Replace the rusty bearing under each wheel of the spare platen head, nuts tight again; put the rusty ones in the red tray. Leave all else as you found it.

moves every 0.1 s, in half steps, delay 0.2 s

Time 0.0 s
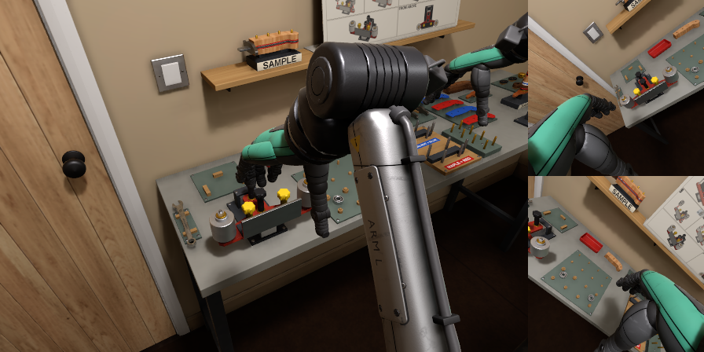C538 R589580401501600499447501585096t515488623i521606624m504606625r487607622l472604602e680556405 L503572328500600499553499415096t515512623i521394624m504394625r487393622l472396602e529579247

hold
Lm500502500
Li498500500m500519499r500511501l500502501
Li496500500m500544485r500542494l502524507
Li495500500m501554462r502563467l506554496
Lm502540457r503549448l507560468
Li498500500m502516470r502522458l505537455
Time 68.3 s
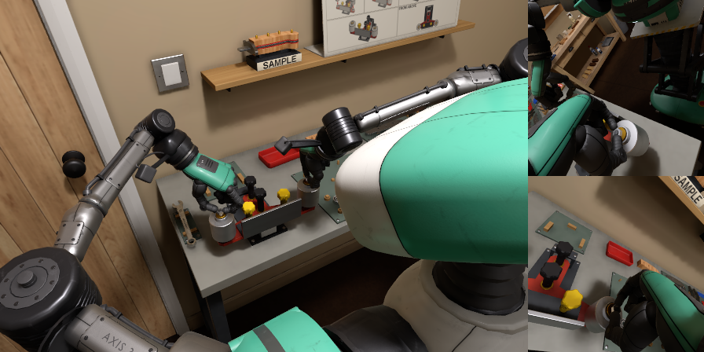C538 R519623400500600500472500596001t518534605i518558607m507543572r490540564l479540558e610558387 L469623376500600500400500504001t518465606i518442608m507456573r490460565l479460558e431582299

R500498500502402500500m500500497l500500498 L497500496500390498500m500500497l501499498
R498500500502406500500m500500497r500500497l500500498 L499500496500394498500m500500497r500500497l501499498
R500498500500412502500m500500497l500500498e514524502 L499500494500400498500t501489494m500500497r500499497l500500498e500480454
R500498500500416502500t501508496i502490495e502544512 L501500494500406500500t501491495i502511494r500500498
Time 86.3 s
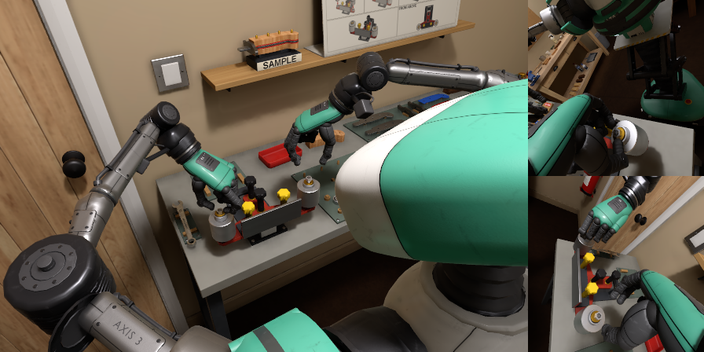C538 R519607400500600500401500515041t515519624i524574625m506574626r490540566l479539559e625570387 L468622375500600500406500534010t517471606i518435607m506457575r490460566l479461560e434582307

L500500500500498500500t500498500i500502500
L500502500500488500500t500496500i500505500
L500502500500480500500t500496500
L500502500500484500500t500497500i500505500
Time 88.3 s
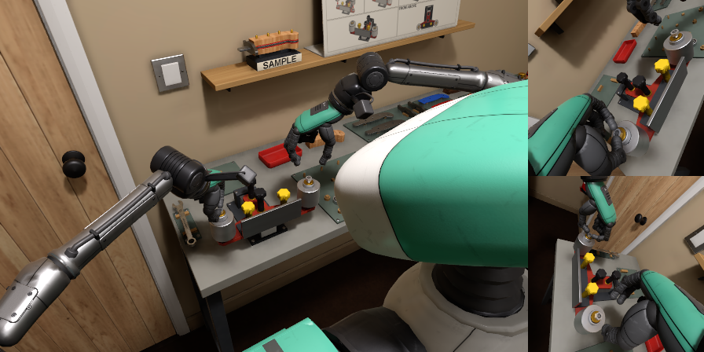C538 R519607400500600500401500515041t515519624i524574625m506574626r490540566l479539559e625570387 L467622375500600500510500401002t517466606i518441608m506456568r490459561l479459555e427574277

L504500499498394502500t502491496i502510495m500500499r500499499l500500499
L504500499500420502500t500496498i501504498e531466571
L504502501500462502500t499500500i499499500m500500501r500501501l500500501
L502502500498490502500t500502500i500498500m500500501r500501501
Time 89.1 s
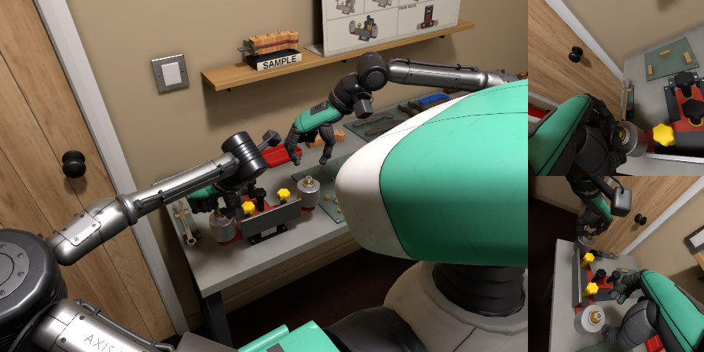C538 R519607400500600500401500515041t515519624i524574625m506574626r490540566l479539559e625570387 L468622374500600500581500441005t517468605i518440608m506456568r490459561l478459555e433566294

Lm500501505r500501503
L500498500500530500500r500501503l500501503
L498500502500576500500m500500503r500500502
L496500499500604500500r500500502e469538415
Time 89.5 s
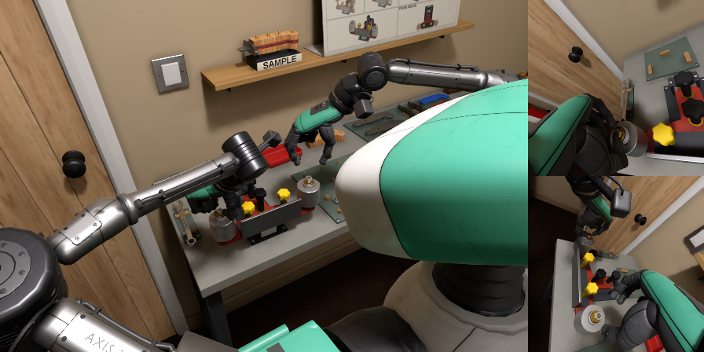C538 R519607400500600500401500515041t515519624i524574625m506574626r490540566l479539559e625570387 L468622374500600500581500441010t517471606i517435608m506456571r490459563l479460557e433566294

L498498500502612500500m500500501
L500498502502610500500m500500501
L499500504502604500500
L499500504502600500500
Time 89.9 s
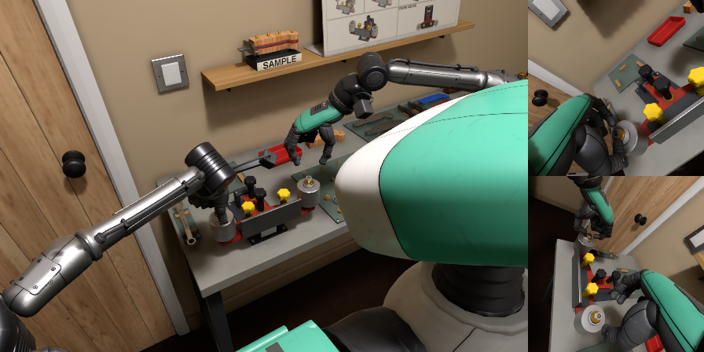C538 R518607400500600500401500515041t515519624i524574625m506574626r490540566l479539559e625570387 L468623375500600499517499402010t517471607i517435608m506457574r490460566l478461559e427575277

L500498502502598498500
L500498502502598498500t500499500i500502500
L500498502500604498500t501495500i501505500
L502498502500610500500i501505500
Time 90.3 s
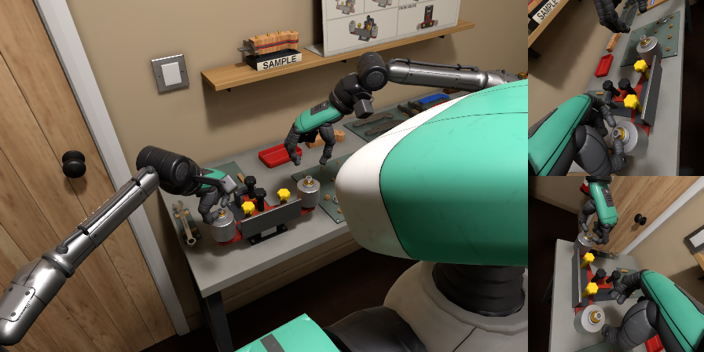C538 R519607400500600500401500515041t515519624i524574625m506574626r490540566l479539559e625570387 L468623375499600499455499411010t517471607i517435608m506457574r490460566l478461559e426579276

L504498503502582500500i500506500
Li500501500
L500500498
L498500498500496500500t500499498i501505497m500500499
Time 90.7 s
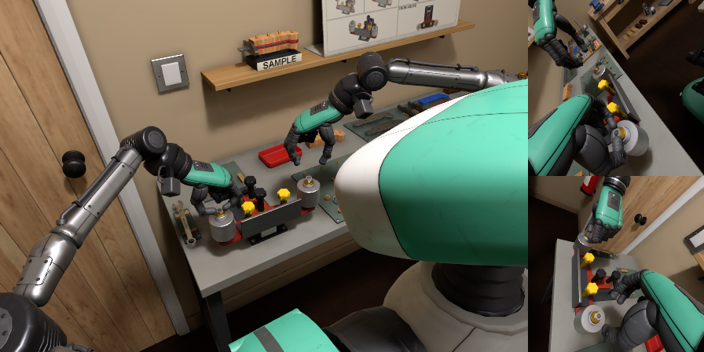C538 R519607400500600500401500515041t515519624i524574625m506574626r490540566l479539559e625570387 L468623376500600500407500464003t518466607i518441609m506457574r490460566l478461559e427583289

L498500498500466500500t501493495i502511494m500500497r500500497l501500498
L498502500498424500500t501488492i503515491
L498500498500402500500t501488494m500500497r500500497l501499497e491484432
L499500496500398498500t501486494i503515492m500500497r500500497
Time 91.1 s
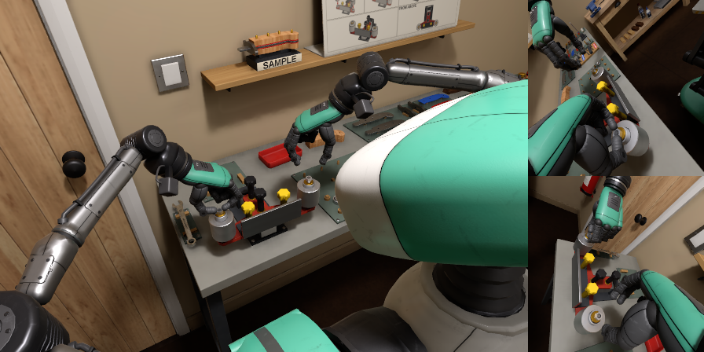C538 R519607400500600500401500515041t515519624i524574625m506574626r490540566l479539559e625570387 L468623376500600500410500456001t518466605i518442607m506457573r490460565l478461559e427583287

L499500496500400498500t501486493m500500497l501500498
L501502496500402500500i503515491m500500497r500500497l500500498
L501502496500402500500m500500497l500500498e504474499
L501502496500398500500m500500497r500499497l500500498
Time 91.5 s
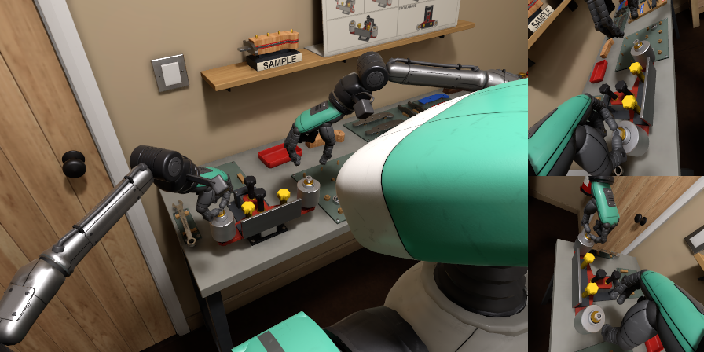C538 R519607400500600500401500515041t515519624i524574625m506574626r490540566l479539559e625570387 L468622375500600499471499404001t518465606i518442608m506457568r490460561l479460555e426579275

L503502496500394500500
L502502498500394500500m500499497r500499498l500499498
L502500498500394502500e529462587
L502500498500394502500
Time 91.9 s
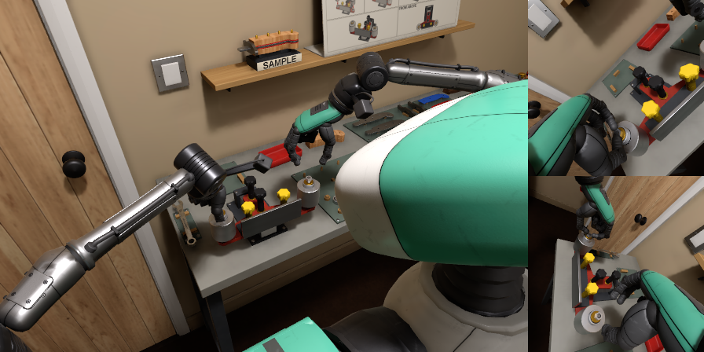C538 R519607400500600500401500515041t515519624i524574625m506574626r490540566l479539559e625570387 L468622375501600500544499410001t518465606i519442608m506456565r490459558l479460553e428573284

L504500499500394502500m500499499r499499499l500499499e546464593
L504502501498394500500e559450587
L504500501498414500500t501492496i502509495r500499500e560440563
L504500501500452502500t500499500i500501500m500501500r501501501l500501501e540456532
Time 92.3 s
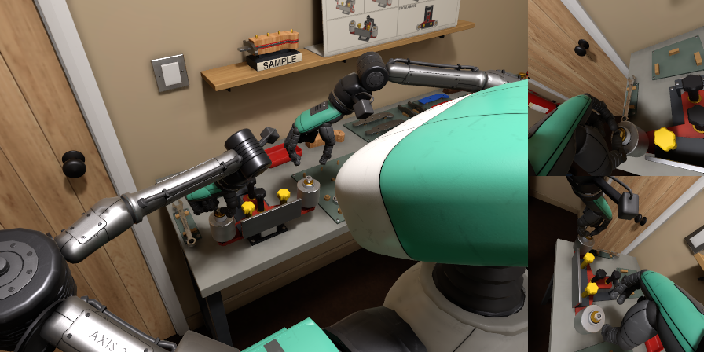C538 R519607400500600500401500515041t515519624i524574625m506574626r490540566l479539559e625570387 L468622374501600500594500467002t518465606i519442608m506455563r490458556l478459551e438564303

L502500502t500501500i499499500
Lt500502500i499498500
Lt501503501i500498500
Lt501504500i500497500
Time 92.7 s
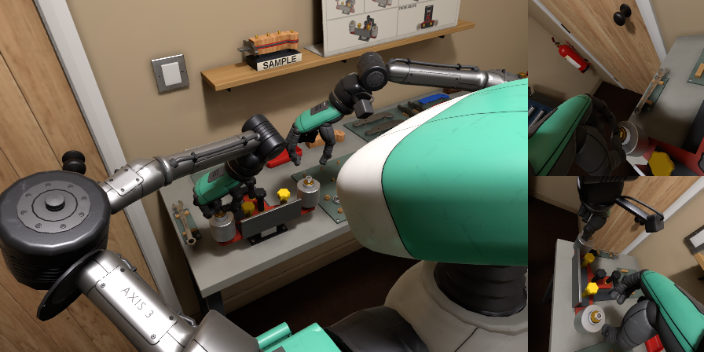C538 R519607400500600500401500515041t515519624i524574625m506574626r490540566l479539559e625570387 L468622374500600501600500497002t517465606i519442609m506455563r491459557l478459552e443559306

Lt500504500i499495499m500501504r500501502l501500502
Lm500501507r500501504l501501504
Lm500500508l500501503
L500498498m500500506r499499505
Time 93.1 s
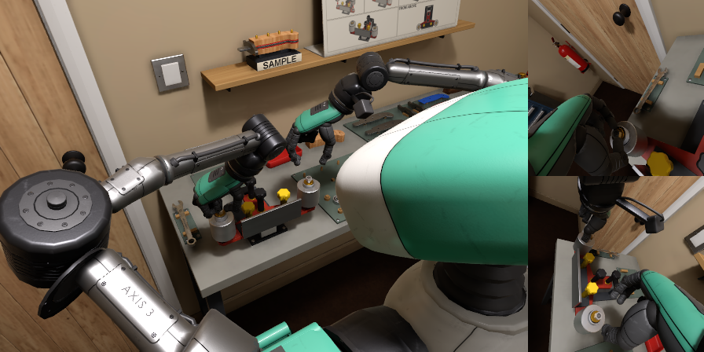C538 R519607400500600500401500515041t515519624i524574625m506574626r490540566l479539559e625570387 L468622374500600500600500497008t518470606i518437608m506457565r491460559l478460553e443559307

Lm500500504l500500502
Lm500500503r499499503
Lr500500502
Ll500500502
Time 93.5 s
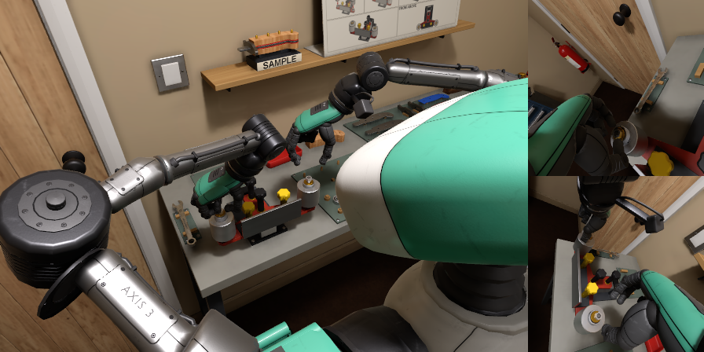C538 R519607400500600500401500515041t515519624i524574625m506574626r490540566l479539559e625570387 L468622374500600500600500497010t518471606i518435608m506457572r490460564l478460556e443559307

L500498500
L500484500r500500501e509480493
L500470498500502500500l501500501e514464486
L500466498500514500500e507470479
L502470500500530500500
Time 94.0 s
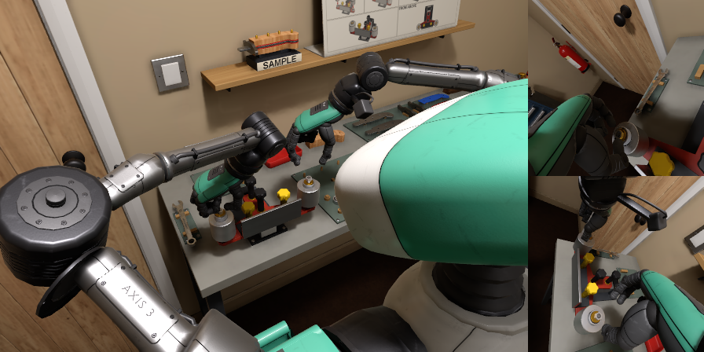C538 R519607400500600500401500515041t515519624i524574625m506574626r490540566l479539559e625570387 L468619374500600500600500496010t518471606i517435608m506457574r490460566l478460559e444555305

L500482500500550500500
L498488500500568500500
L498490500500578500500
L500488500502580500500
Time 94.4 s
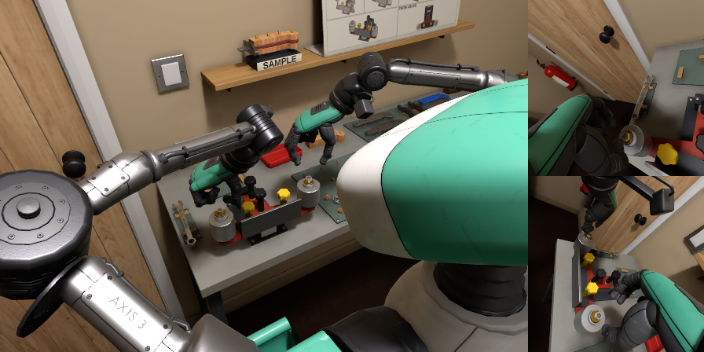C538 R519607400500600500401500515041t515519624i524574625m506574626r490540566l479539559e625570387 L468615374500600500595500469010t518471606i517435608m506457574r490460566l479461559e442553300

L500488500502580500500
L500488500500580502500
L500490500500580500500
L500490500502576500500e480534451
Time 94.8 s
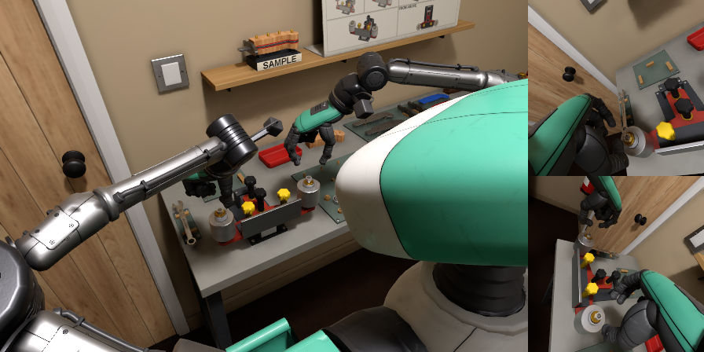C538 R519607400500600500401500515041t515519624i524574625m506574626r490540566l479539559e625570387 L468612374500600500555500417010t518471606i517435608m506457574r490459566l479461559e432562284

L500490500502560500500e487522462
L500492500502540500500
L500496500500520500500
hold
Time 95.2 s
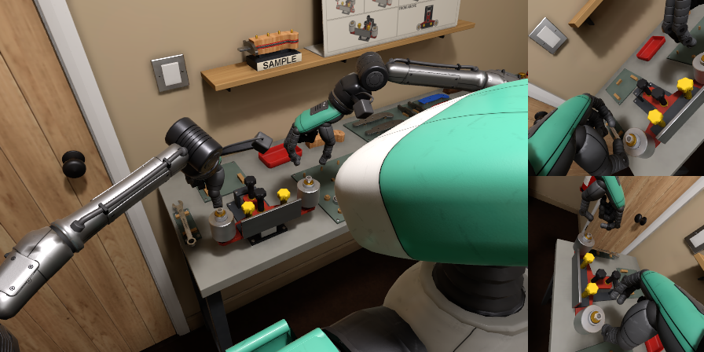C538 R519607400500600500401500515041t515519624i524574625m506574626r490540566l479539559e625570387 L468610375500600501514501401010t518471606i517435608m506457574r490460566l479461559e429567276

hold
hold
L500500500
hold
L502502500
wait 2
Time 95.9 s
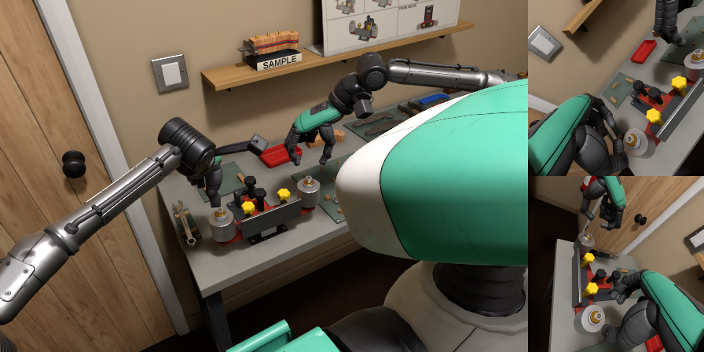C538 R519607400500600500401500515041t515519624i524574625m506574626r490540566l479539559e625570387 L468610375500600500511500401010t518471606i517435608m506457574r490459566l479461559e429568276

hold
Lt500501502i500499502
Lt501506508i499492510m499499510
Lt501520517i500479517m498492530
Lt501532515i504467513m499465546
Lt499531508i504472506m500445538
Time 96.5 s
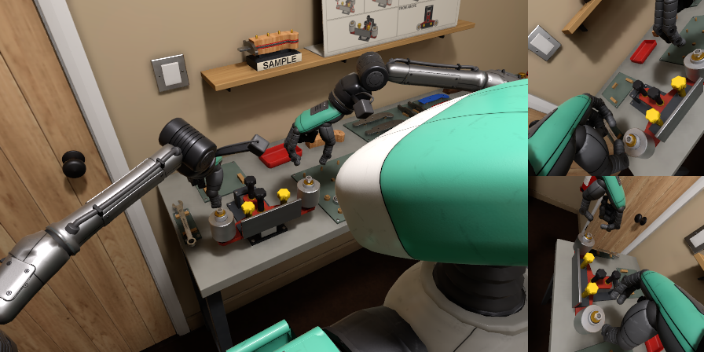C538 R519607400500600500401500515041t515519624i524574625m506574626r490540566l479539559e625570387 L468611375500600500511500401013t518473609i517432612m506457577r490459566l479461559e429568276

Lt497521501i506486501m502449519
Lt497510499i504493499m502470503
Lm501488499
hold
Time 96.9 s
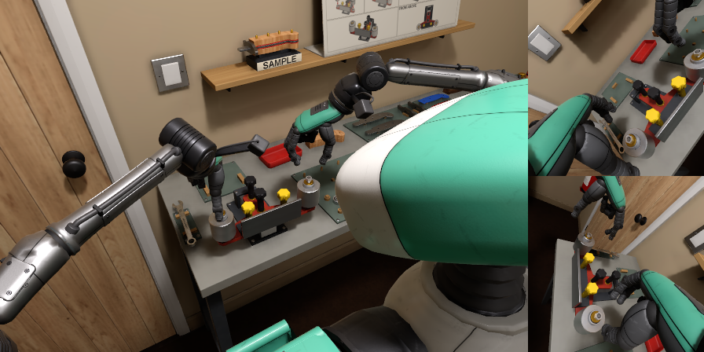C538 R519607400500600500401500515041t515519624i524574625m506574626r490540566l479539559e625570387 L468611375500600500511500401096t516510624i522397625m506401626r490459566l479461559e429568276

R492502501 L500504500t499495501i500507501m500505500
R477504505500498500500 L500516500t499491501i500512501m500512500
R452508510500494500500 L500530500t500491501i500512500m500512500
R423514516500492502500e429490521 L498540500t500494500i500504500m500505500
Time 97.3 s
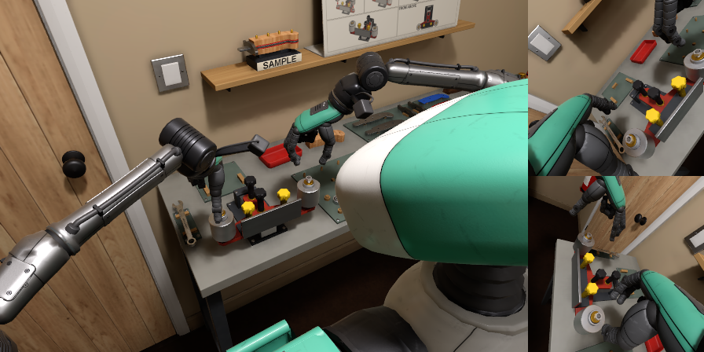C538 R518607400500600500401500515041t515519624i524574625m506574626r490540566l479539559e624570387 L469611375500600500511500401096t515511623i524397625m506395625r490460566l479461559e429568276

R405520519500490500500e410494522 L498544500t500495500i500502500m500503500
R398520521500488500500e401500519 L498546500t500494501i500504500m500503500r500500499
R409518518500490500500 L498544500t500498500i500501500m500501500r500501500
R436512514500494502500 L500534500m500501500e499506504
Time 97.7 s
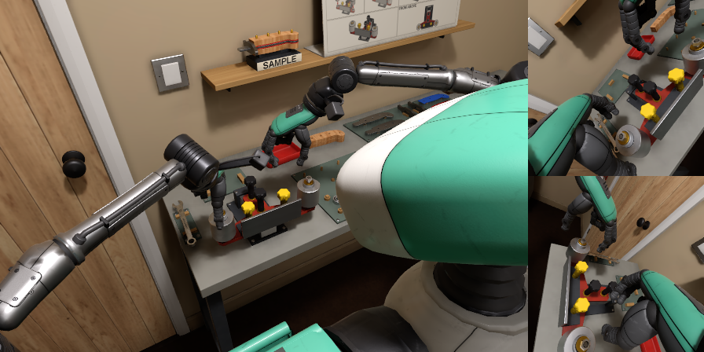C538 R501611404501600500400501508041t515519624i524574625m506574626r490540566l479539559e604569392 L468620375500600500511500401077t515500624i524408625m506407625r490460566l479461559e427572276

R463506507502496502500 L502522500
R486500502 L504510499
Lr500499500
hold
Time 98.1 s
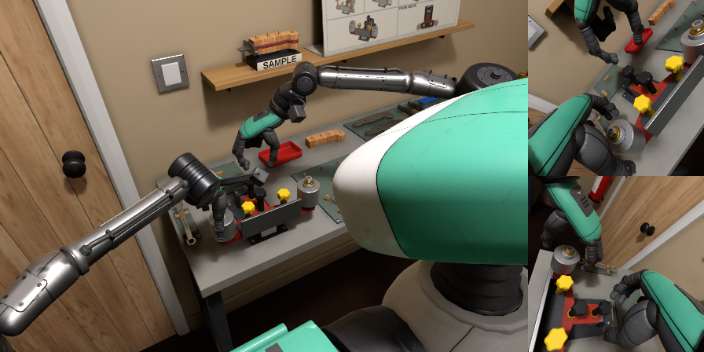C538 R488613407501600500400501503041t515519624i524574625m506574626r490540566l479539559e594570393 L468627375500600500511500401075t515498624i524408625m506408625r490460566l479461559e427573277

hold
hold
hold
hold
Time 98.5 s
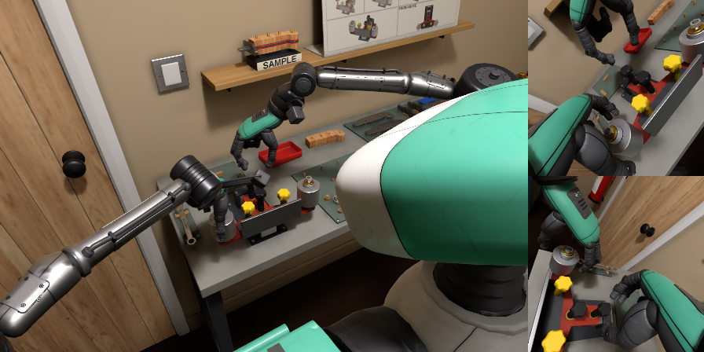C538 R488613407500600500400500503041t515519624i524574625m506574626r490540566l479539559e595570393 L469627375500600500511500401075t515499624i524408625m506408625r490460566l479460560e427573277

hold
R500500500
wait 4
L498500500t500497500m500501500
L498500502t500490501i500504501m500505500r500500498l500500499
Lt500495500i500505500r500500499l500501500
L500498500t500496500i500503500m500505500r500501500
Lt500498500i500502500m500505500r500500501
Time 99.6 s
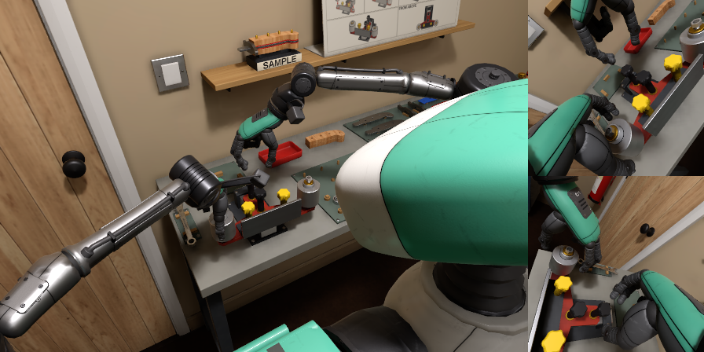C538 R488613407500600500400500503041t515519624i524574625m506574626r490540566l479539559e595570393 L468627375500600500511500401067t515493625i524410626m506411625r490460565l479460559e427573277

Lt500497500i500503500m500505500
Lt500497500m500505500
Lt500497500i500503500m500505500
Lt500497500i500503500m500505500
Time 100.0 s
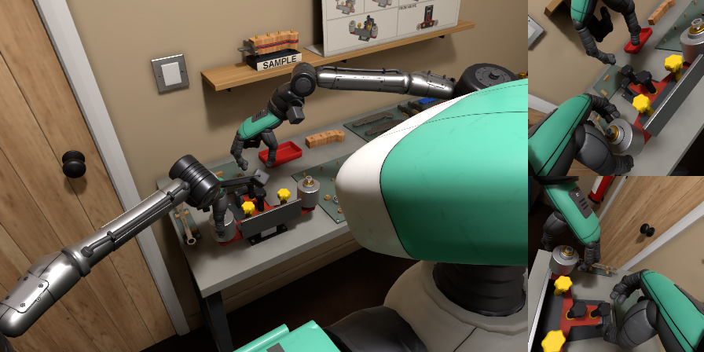C538 R488613407500600500400500503041t515519624i524574625m506574626r490540566l479539559e595570393 L468627375500600500511500401059t515490625i524414626m506418625r490460566l479461560e427573277

Lt500496500i500504500m500505500
Li500504500m500505500
Lt500501500i500504500m500501500
Li500505500
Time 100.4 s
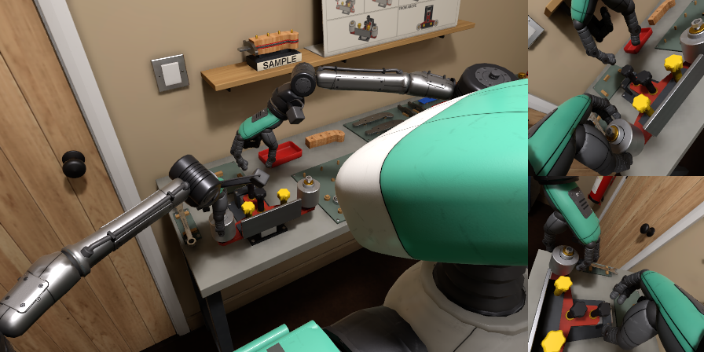C538 R488613407500600500400500503041t515519624i524574625m506574626r490540566l479539559e595570393 L468627375500600500511500401052t515487625i524418626m506422626r490460566l479461560e427573277

Li500505500
Li500502500
Lt501483498i499508499m500508498r500500499l500499499
Lt502467492i499516496m500516495r500500497l501500497
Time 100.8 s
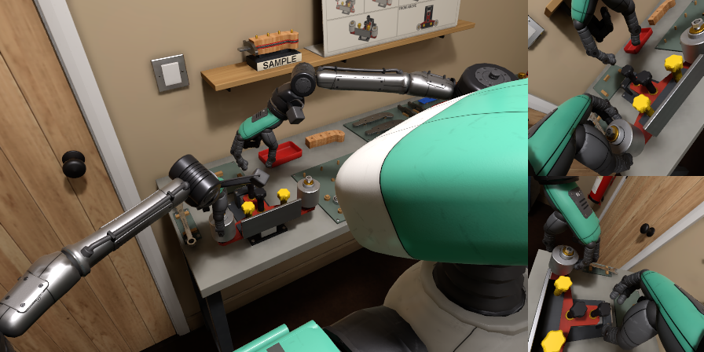C538 R488613407500600500400500503041t515519624i524574625m506574626r490540566l479539559e595570393 L468627375500600500511500401051t515488625i524423626m506423626r490460566l479461560e427573277

Lt504457486i498522494m499521492l501500497
Lt504459487m499520493r500500497l501499497
Lt504458486i497524494m500522493r500500497l501500497
L500492500r500500497l500500498
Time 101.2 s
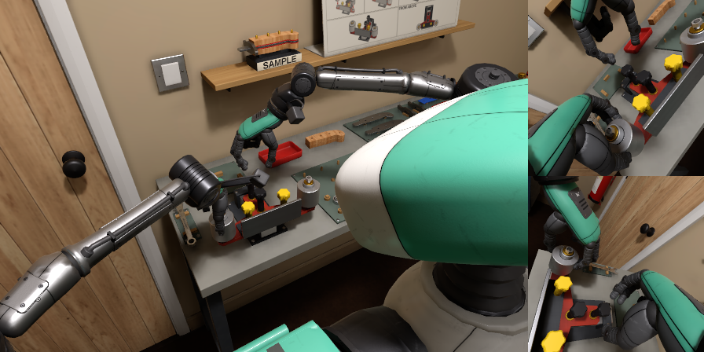C538 R488613407500600500400500503041t515519624i524574625m506574626r490540566l479539559e595570393 L468627375500600500511500401045t515485624i524424625m506425625r490460563l479461557e427573277

L500484500r500500497l500500498
L500474500
L502464498m499522492r500499497l500499498
L502450498
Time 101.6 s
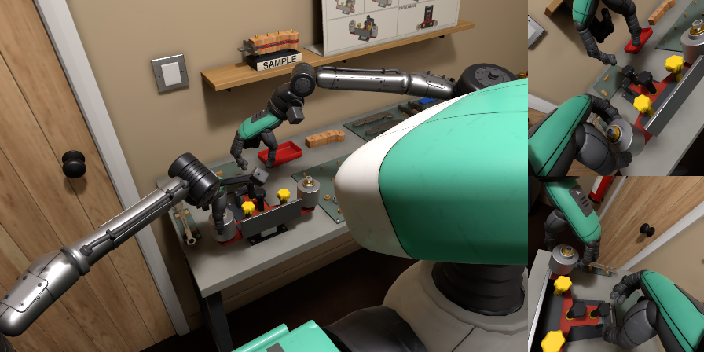C538 R488613407500600500400500503041t515519624i524574625m506574626r490540566l479539559e595570393 L468626375500600500511500401045t515485625i524424625m507425625r490460560l479461554e427573277

L502440498
L502436498500502500500t504457485r499499499l500499499
L500440498e508478499
L500452498e506482499
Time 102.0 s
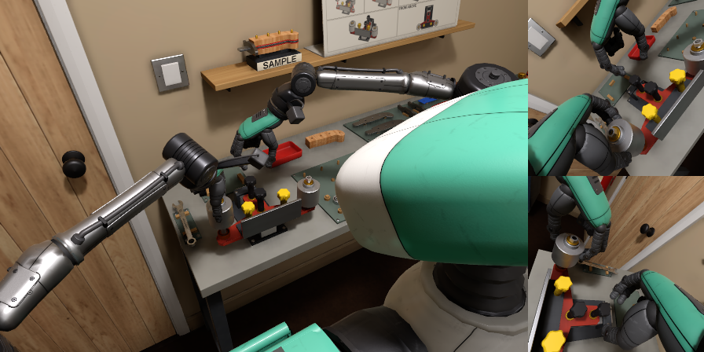C538 R488613407500600500400500503041t515519624i524574625m506574626r490540566l479539559e595570393 L468613375500600500511500401045t515485625i524424625m506425625r490459557l479459552e428570276

L502468500r500499499l500499499e504488501
L502484500
hold
hold
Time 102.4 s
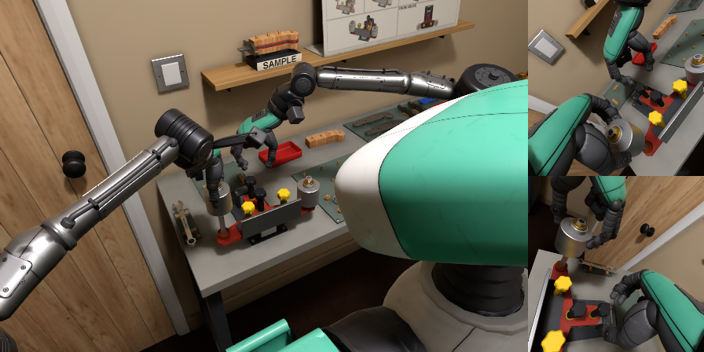C538 R488613407500600500400500503041t515519624i524574625m506574626r490540566l479539559e595570393 L468606375500600500511500401045t515485625i524424625m506425625r490458556l478458551e429567276

L495496495
L489496492
L478494487
R500498498 L466494481
R495498491500506500500 L453494474
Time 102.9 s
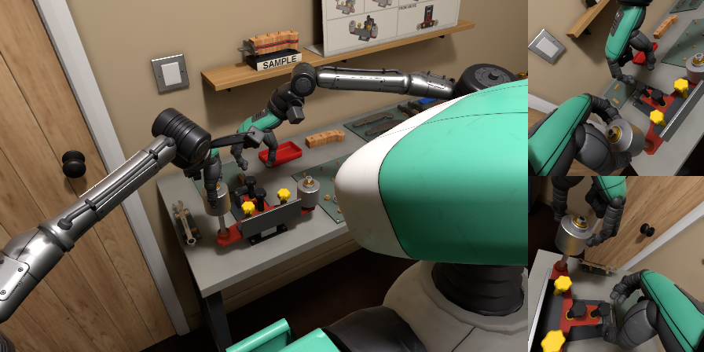C538 R488613407500600500400500503041t515519624i524574625m506574626r490540566l479539559e595570393 L467606374500600500511500401045t515485625i524424625m506425625r490458556l478458551e429567275

R489498480500512500500 L444494466
R479498463500522500500 L433492461
R470498450500532500500 L427490458
R467496443500536500500 L425490458e501528448
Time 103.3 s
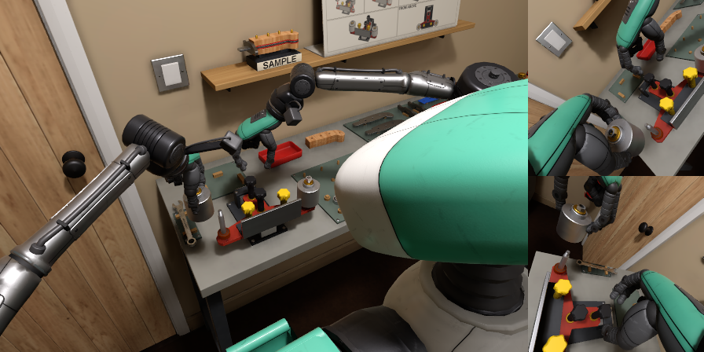C538 R487613405500600500400500508041t515519624i524574625m506574626r490540566l479539559e594569392 L458606369500600500511500401045t515485625i524424625m506425625r490458556l478458551e427572267

R467496443500536502500 L425490458e505522450
R467496443500538502500 L425490458t505457485r500499500
R467500443500538500500 L427490460
R467498445500538500500e446458465 L432490463
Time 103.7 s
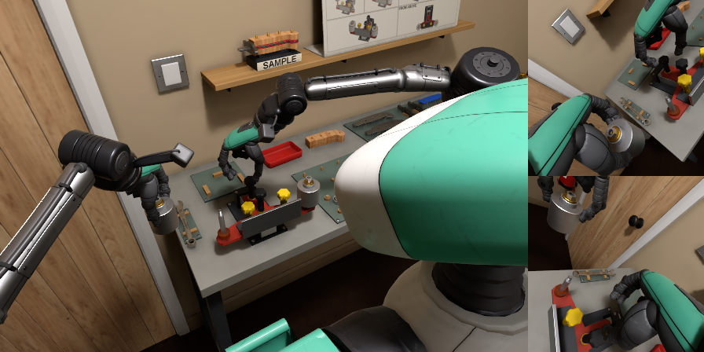C538 R480613394500600500405500532041t515519624i524574625m506574626r490540566l479539559e588560389 L441604360500600500511500401045t515485625i524424625m506425625r490458556l478458551e427578256

R467498445500536500500e443460460 L438492465
R471500448500534500500 L449492471
R476504454500530502500 L461492477
R484524472498520502500 L476494487
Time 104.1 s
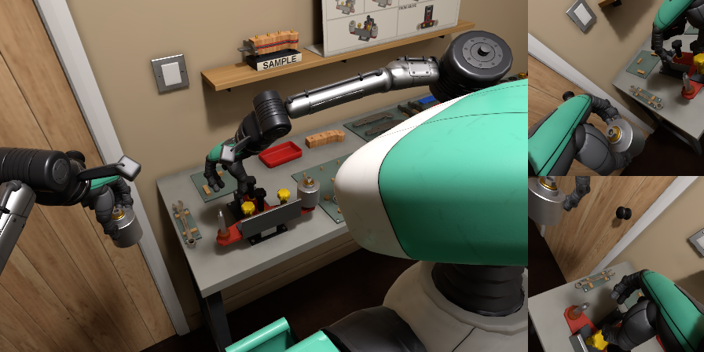C538 R472612381500600501420500560041t515519624i524574625m506574626r490540566l479539559e574550380 L425603351500600500511500401045t515485625i524424625m506425625r490457556l478458551e429584248

R492544487498510500500 L485496492
R499560496e480512499 L494496497
R500564498
R500564498
